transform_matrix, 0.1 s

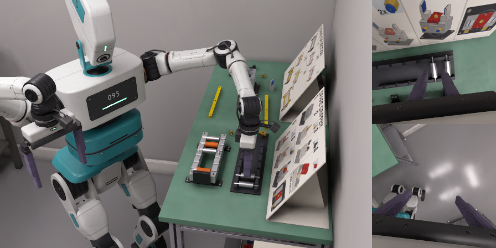R 381 -336 1145, 0 0 -100, 0 -100 0, 128. L 554 245 902, 0 0 -100, 57 -82 0, 35. Base. Camera 1357 -710 1956, -63 53 -57, 67 74 -5
right matrix: 1.000 0.000 0.000 0.381 0.000 -1.000 0.000 -0.336 0.000 0.000 -1.000 1.145; gripper: 0.128
left matrix: 0.819 0.574 0.002 0.554 0.574 -0.819 -0.001 0.245 0.001 0.002 -1.000 0.902; gripper: 0.035
base: 0.000 0.000 0.000

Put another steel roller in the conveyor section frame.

left matrix: 0.818 0.575 0.003 0.554 0.575 -0.818 -0.002 0.245 0.001 0.003 -1.000 0.884
